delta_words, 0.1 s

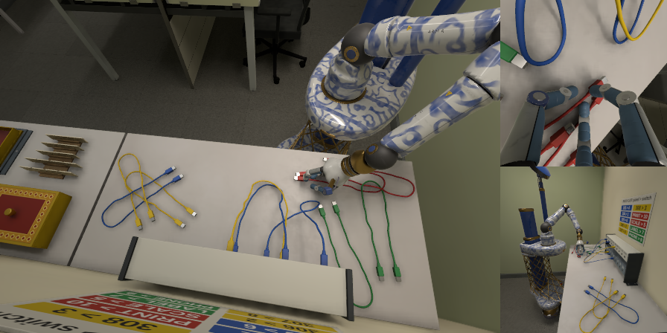R 175 748 291, -53 85 7, -30 -26 91, 22, tips 0 -18 146, 17 10 146, -16 11 147. Base. Camera 1566, -5 90 42, 100 5 0

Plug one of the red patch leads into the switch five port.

R left 2 down 2 near 18 tipaway 0 open 1t500498501i500500500m499499500 B500500500
